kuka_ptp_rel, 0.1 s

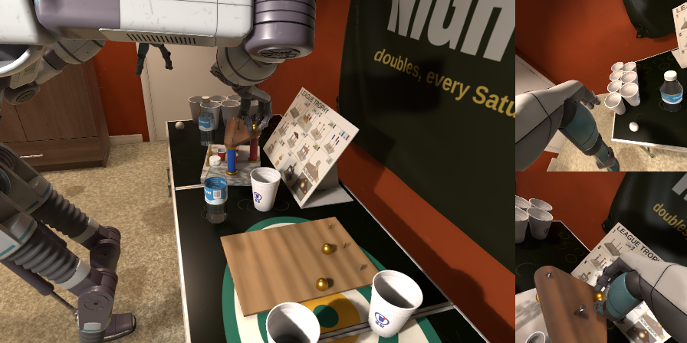R joints 114 15 -114 108 41 -63 93, 640 166 177, 1 1 -100, 94 34 2, 16, tips 20 38 153, 34 75 155, 9 74 154. L joints -15 31 62 143 48 -90 22, 314 580 284, 2 2 -100, -87 -50 -3, 119, tips 21 14 152, 30 -130 154, 6 -130 154. Torso joints 476. Base. Camera 333 -846 624, 26 81 -52, 96 -28 5

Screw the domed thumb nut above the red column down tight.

R: PTP_REL {A1 -0.26, A2 -0.01, A3 0.31, A4 0.05, A5 0.09, A6 -1.00, A7 1.00}
R: GRIP(1.0)
R: SET_thumb({thumb_x 0.9, thumb_y 3.2, thumb_z -1.2})
R: SET_index({index_x -0.1, index_y -1.1, index_z -1.0})
R: SET_middle({middle_x -0.8, middle_y -1.6, middle_z -0.9})
L: PTP_REL {A1 -0.01, A2 0.01, A3 0.01, A4 0.16, A5 -0.04, A6 -0.09, A7 0.10}
